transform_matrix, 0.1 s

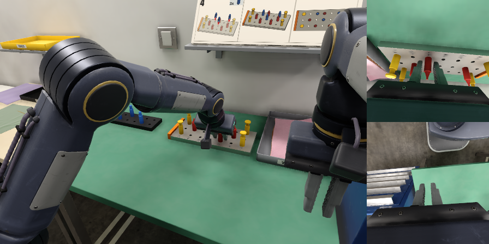R 285 -254 172, 0 0 -100, 0 100 0, 13. L 607 -9 39, 57 0 -82, 0 100 0, 24. Base. Camera 4 -190 451, 77 40 -49, 43 -90 -7
right matrix: -1.000 0.003 0.000 0.285 0.003 1.000 0.003 -0.254 0.000 0.003 -1.000 0.172; gripper: 0.013
left matrix: -0.819 -0.001 0.574 0.607 -0.001 1.000 0.000 -0.009 -0.574 0.000 -0.819 0.039; gripper: 0.024
base: 0.000 0.000 0.000

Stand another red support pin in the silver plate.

left matrix: -0.818 -0.001 0.576 0.606 -0.002 1.000 -0.001 -0.009 -0.576 -0.002 -0.818 0.041
